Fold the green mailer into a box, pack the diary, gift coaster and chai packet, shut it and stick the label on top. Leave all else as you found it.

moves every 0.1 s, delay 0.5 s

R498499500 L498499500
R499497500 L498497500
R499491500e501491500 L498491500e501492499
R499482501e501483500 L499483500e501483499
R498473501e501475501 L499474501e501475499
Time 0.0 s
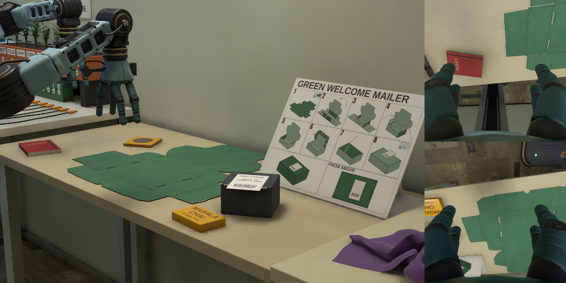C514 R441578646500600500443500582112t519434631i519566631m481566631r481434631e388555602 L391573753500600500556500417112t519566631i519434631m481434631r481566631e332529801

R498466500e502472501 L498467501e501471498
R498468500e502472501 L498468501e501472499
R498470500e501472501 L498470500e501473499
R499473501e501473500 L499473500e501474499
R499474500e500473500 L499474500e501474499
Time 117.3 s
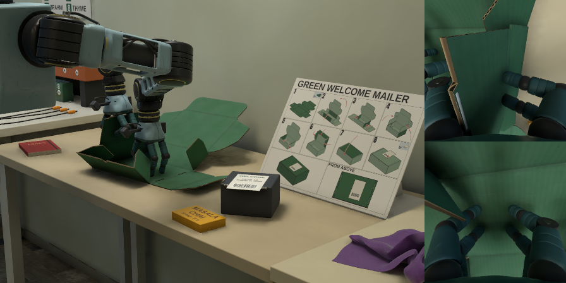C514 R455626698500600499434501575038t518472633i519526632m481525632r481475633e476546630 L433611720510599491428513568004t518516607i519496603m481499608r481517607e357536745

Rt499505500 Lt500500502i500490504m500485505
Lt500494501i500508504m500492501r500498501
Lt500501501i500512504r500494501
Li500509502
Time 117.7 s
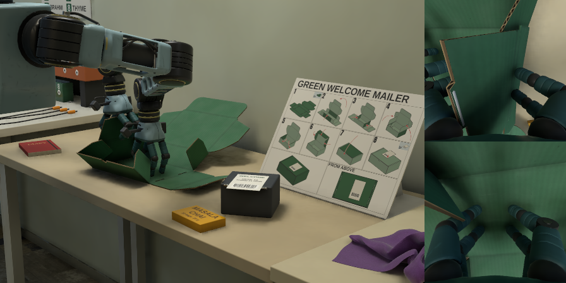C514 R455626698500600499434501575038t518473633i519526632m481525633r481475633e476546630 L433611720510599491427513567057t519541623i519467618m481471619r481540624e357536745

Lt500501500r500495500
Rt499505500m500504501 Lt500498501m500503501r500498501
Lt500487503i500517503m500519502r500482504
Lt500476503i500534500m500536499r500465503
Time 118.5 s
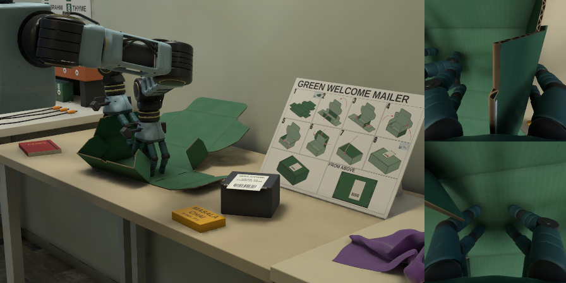C514 R455626698500600499434501575038t518472633i519526632m481525633r481475633e476546630 L433611720510599491427514567101t519561631i519444631m481445631r481561631e357536745

R500513499 L492464508501500502500t500521498i500462502m500464502r500528497e489481503
R500501499501499500500e501497500 L492462509503500504500t500526499i500460502m500457504r500543496
R500485499501497500500 L492462509504500505500i500467502r500545494
R500467499501495500500t499504500m500504501 L492462508505500507500m500480501r500520497
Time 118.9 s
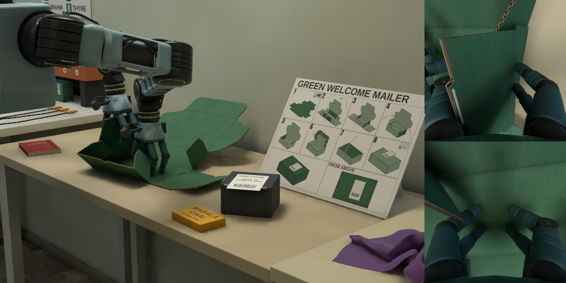C514 R455626698500600499434501575038t518472633i519526632m481525632r481475633e476546630 L432610720510599491427513567035t519534634i519482630m481485629r481532635e356535745

R500452498500494500500t500499500m500501500 L491461506506500507500r500501500
R501448492500494500500t500497500m500498499 L502472495505500506500t500501500r500492503
R505451486500494500500t500493500i500504500m500501499r500496500 L520490483
R511461476t500487499i500512500m500510499r500488500e516479477 L533511476i500499500
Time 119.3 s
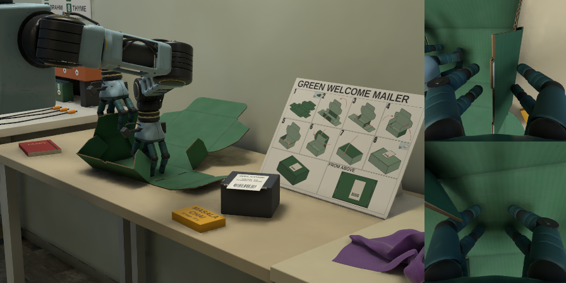C514 R455626698500600500434501575038t518472633i519526632m481524633r481475633e477545630 L430599723509599493427511567068t519545632i519461632m481464630r481542632e353530746

R518473467t500484499i500516500m500516499r500483500e519482467 L537527474
R522482459499499501500t501486499i500515500m500516499r500484499e519485462 L528539479
R523486455t501490498i500511499m500512498r500488498 L517547485
R517489464i500507499m500508498r500492498 L507539492
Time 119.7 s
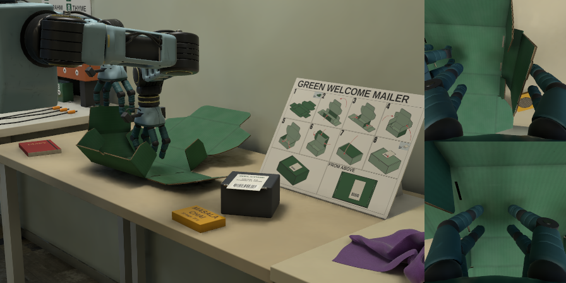C514 R455611697501600500429500570036t518474633i519527632m481526634r481475633e481537626 L428587725501600499426502568094t519555631i519445631m481445631r481559630e356523745

R509494479t500497499 L502524496
Rt500498500i500503500
Rm500502500 Lr500499500
hold
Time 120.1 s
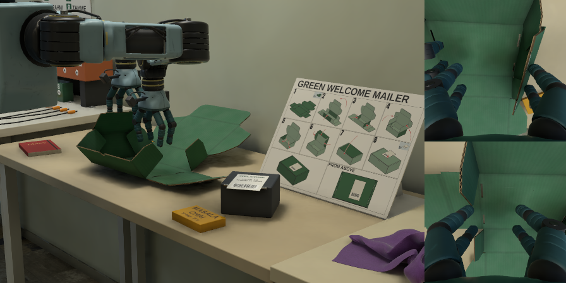C514 R461602686500600501427499568068t518457632i519541632m481541633r481459632e488531613 L439596717499600499426500567095t519556631i519444631m481445631r481556631e369528742

hold
Lt500499500
R499500499
R498499499
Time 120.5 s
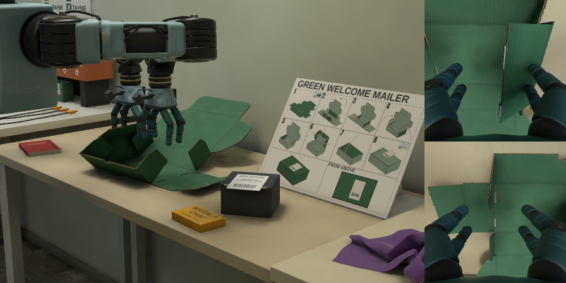C514 R465599679500600501426499568077t519453631i519546631m481546631r481453631e489530608 L441603716500600500426500568095t519556631i519444631m481445631r481556631e371531741

hold
R499499499 Lr500499500
hold
hold
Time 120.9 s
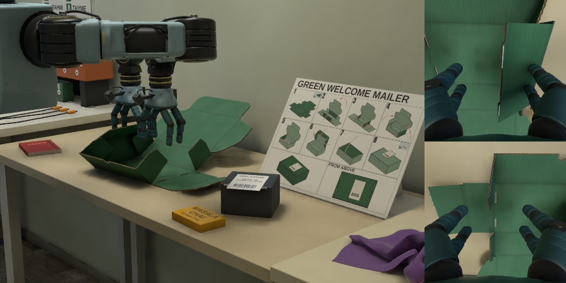C514 R465600679500600500426500568079t519453631i519548631m481548631r481453631e489530608 L441603716500600500426500568095t519556631i519444631m481445631r481556631e371531741

L499491500500501499500
L499482501
Re500501500 L499473501500502499500e498486501
L500471499t500500501
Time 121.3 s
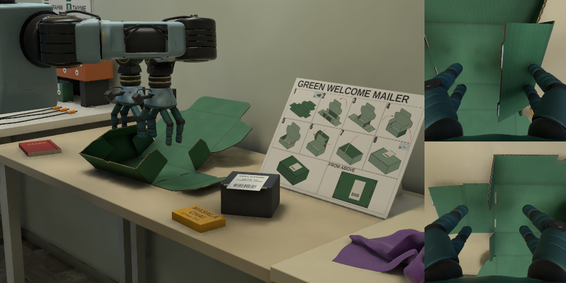C514 R464599679500600500426500568079t519453631i519548631m481548631r481453631e489530608 L441603716500600500426500568095t519556631i519444631m481445631r481556631e371531741

L502471497r500500501
L504472495
L506473493t500500499
L507475492t500500499
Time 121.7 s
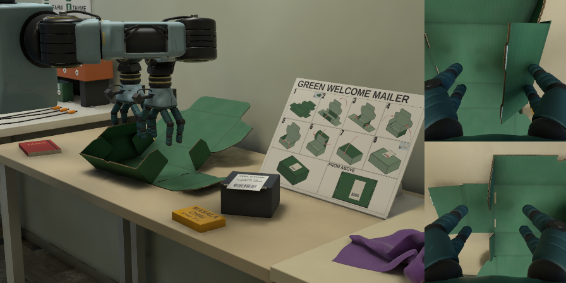C514 R465599679500600500426500568079t519453631i519548631m481548631r481453631e489530608 L441601716500600500427500568095t519555631i519444631m481445631r481555631e370530741

L505483493r500500499
hold
hold
L499499500
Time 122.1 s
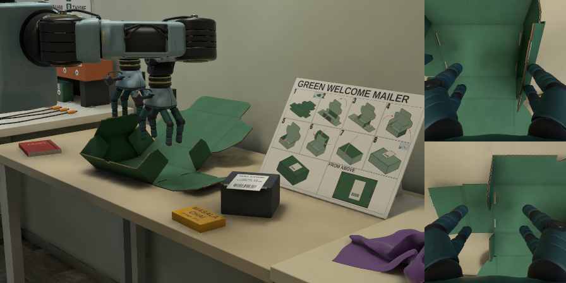C514 R465599679500600500426500568079t519453631i519548631m481548631r481453631e489530608 L442591715501600500428501569095t519556632i519444631m481445631r481556631e370525741

hold
hold
hold
L499500499
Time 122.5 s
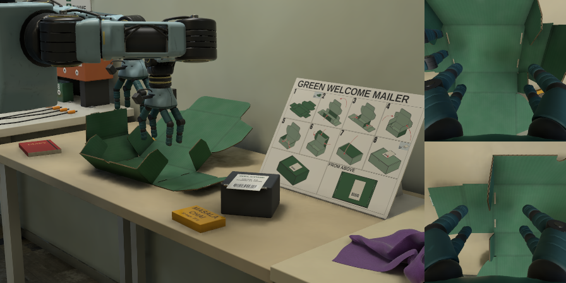C514 R465599679500600500426500568079t519453631i519548631m481548631r481453631e489530608 L444585713501600500428501569095t519556631i519444631m481445631r481555631e372523740

hold
hold
L498500499
hold
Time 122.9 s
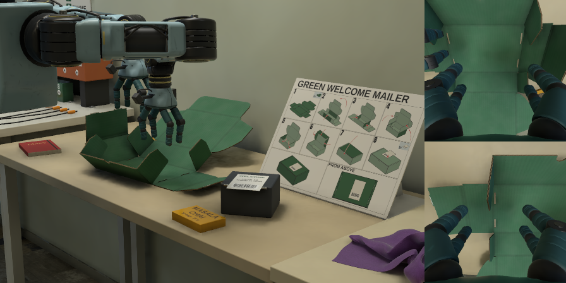C514 R465599679500600500426500568079t519453631i519548631m481548631r481453631e489530608 L444585713501600500428501569095t519556631i519444631m481445631r481556631e372523740

hold
hold
R500504498 L498519501
R500508498 L498538502501500501500
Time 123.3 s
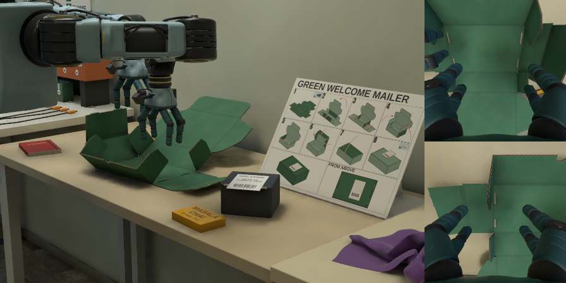C514 R465599679500600500426500568079t519453631i519548631m481548631r481453631e489530608 L444585713501600500428501569095t519556631i519444631m481445631r481556631e372523740

R501512497 L497554502e505521499
R501512498 L498556501
R502512497500501499500 L498557500
R501512497 L498556500
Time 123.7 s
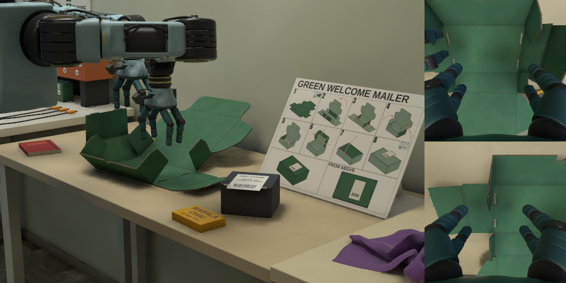C514 R465599679500600500426500568079t519453631i519548631m481548631r481453631e489530608 L443585713501600500428501569095t519556631i519444631m481445631r481556631e372523740

R501512497 L498552500
R501512497 L499546500
R501512497 L499536499e507516494
R501512497 L499527499
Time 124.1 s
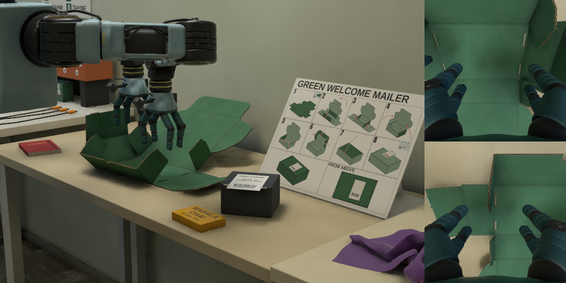C514 R465603679500600500426500568079t519453631i519548631m481548631r481453631e489532608 L443600714499600500427499569095t519556631i519444631m481445631r481556631e373529740

R501512497 L499518499
R501511497 L499513499
R500508498 L499510500
L499509500
